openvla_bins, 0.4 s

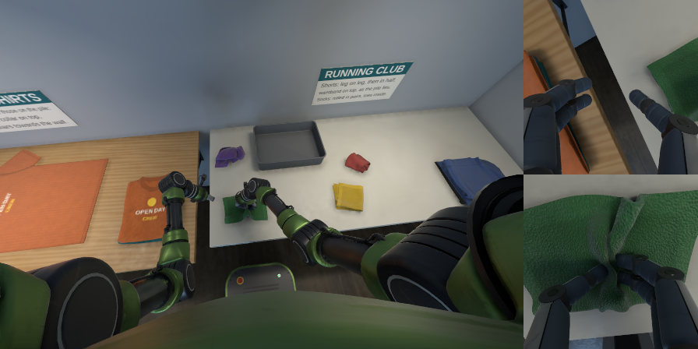R -76 168 1045, 3 48 87, 100 -10 2, 6, tips 0 -11 142, 12 13 144, -12 12 145. L -279 94 976, -5 13 99, 90 43 -1, 46, tips 0 32 146, 12 -31 147, -12 -31 147. Base. Camera 1815, 0 -48 -87

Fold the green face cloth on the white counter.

129 123 120 131 126 128 0 128 134 123 128 123 125 128 123 125 128 128 128 128 128 128 92 128 128 128 128 128 128 128 128 128 128 128 128
